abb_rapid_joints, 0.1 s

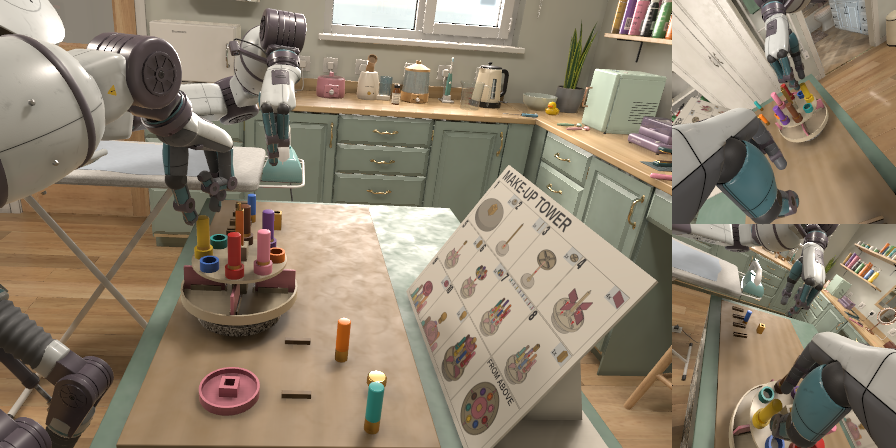R joints 136 56 -78 128 107 -62 3, 554 -53 1041, 1 6 -100, 30 95 6, 17, tips 21 32 153, 23 85 155, 9 54 92. L joints 115 68 -49 123 110 -81 -9, 567 227 1060, 0 1 -100, -40 92 1, 19, tips 21 -30 153, 22 -86 155, 8 -55 93. Torso joints 281. Camera 907 -739 1343, -19 90 -39, 97 23 7
T_ROB_R: MoveAbsJ [136.5,55.7,-77.9,127.7,106.6,-62.2,2.7], vmax, fine, tool0;
T_ROB_R: g_MoveTo 17.3;
T_ROB_R: Set_thumb [20.9,31.6,153.0];
T_ROB_R: Set_index [22.6,84.7,154.8];
T_ROB_R: Set_middle [8.7,53.8,92.3];
T_ROB_L: MoveAbsJ [114.8,68.5,-49.2,123.4,110.1,-81.3,-8.7], vmax, fine, tool0;
T_ROB_L: g_MoveTo 19.4;
T_ROB_L: Set_thumb [21.5,-30.4,153.1];
T_ROB_L: Set_index [22.4,-85.8,154.7];
T_ROB_L: Set_middle [8.3,-54.5,92.7];
Set_torso [281.3];

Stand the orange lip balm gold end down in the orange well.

T_ROB_R: MoveAbsJ [137.9,54.6,-75.9,124.7,109.1,-64.9,2.1], vmax, fine, tool0;
T_ROB_R: g_MoveTo 17.7;
T_ROB_R: Set_thumb [21.0,31.4,153.0];
T_ROB_R: Set_index [22.6,85.0,154.8];
T_ROB_R: Set_middle [8.7,53.8,92.1];
T_ROB_L: MoveAbsJ [114.8,68.4,-49.2,123.3,110.0,-81.3,-8.7], vmax, fine, tool0;
T_ROB_L: g_MoveTo 19.5;
T_ROB_L: Set_thumb [21.6,-30.2,153.1];
T_ROB_L: Set_index [22.1,-85.5,154.6];
T_ROB_L: Set_middle [8.3,-54.7,92.8];
